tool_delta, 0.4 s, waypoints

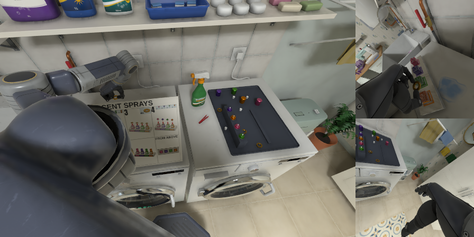R 462 419 -48, 0 100 0, 63 0 78, 96, tips 15 -12 123, 21 106 124, 4 106 125, -13 107 122, -28 104 102. L -303 536 538, 0 100 0, 100 0 -1, 11, tips 18 -29 107, 18 -64 108, 6 -45 65, -10 -42 57, -22 -41 52. Base. Head 39 52. Camera 675, 0 79 62, 100 0 0

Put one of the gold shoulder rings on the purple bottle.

R500500500t500500500 L495419518501500467489t501497498i501505498m500500500r500500500l500500500 B500500500
